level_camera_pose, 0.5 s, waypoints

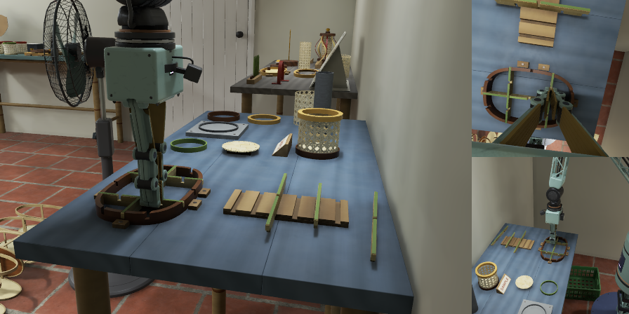R -137 279 683, 0 100 0, -22 0 -98, 5. Camera 310, 1 30 95, 100 -2 0
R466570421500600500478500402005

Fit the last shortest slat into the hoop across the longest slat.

R466570421500600500478500402019
